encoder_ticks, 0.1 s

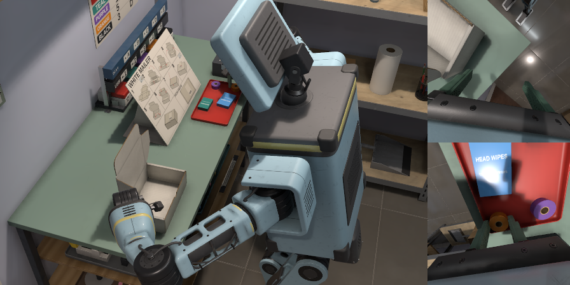R joints 86 66 -105 50 -79 61 -110, 425 -672 26, -2 -7 -100, 100 6 -2, 40. L joints 89 59 -94 109 -99 69 -99, 428 270 96, 3 -16 -99, -50 86 -15, 110. Torso joints 490. Base. Camera -147 1141 1447, 26 -69 -68, -94 -35 1
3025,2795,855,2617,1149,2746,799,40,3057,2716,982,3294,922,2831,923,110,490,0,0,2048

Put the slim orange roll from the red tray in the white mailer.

3032,2801,855,2628,1144,2747,805,35,3058,2717,982,3294,922,2832,923,110,490,0,0,2048
